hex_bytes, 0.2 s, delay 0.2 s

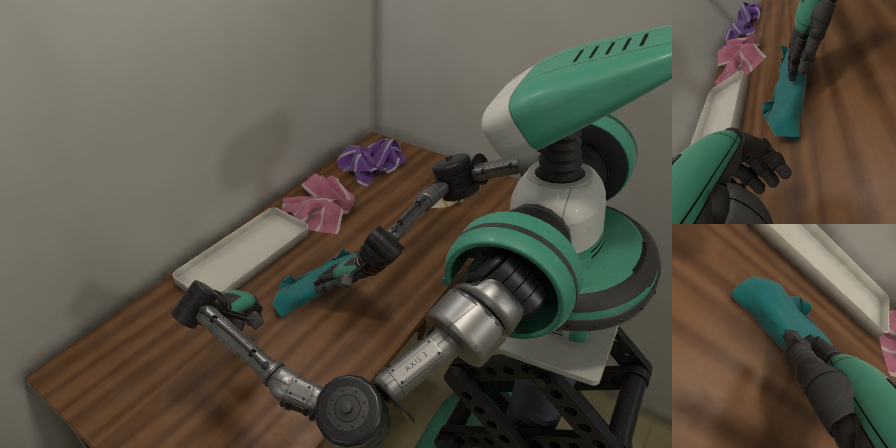R 4 895 835, 11 99 -7, -75 13 64, 28, tips 55 104 74, 27 143 97, 5 151 104, -17 145 97, -40 123 85. L -214 841 705, -1 100 2, -33 1 -94, 51, tips 14 -14 124, 21 -79 125, 4 -80 126, -13 -80 122, -28 -82 109. Base. Camera 1708, -2 62 78, 100 4 0

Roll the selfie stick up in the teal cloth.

80E9058216A880381DB9E8008008008008008008008377D080080080080080080080080080080080080077F800800800800800800800800800800800800800800800800800800
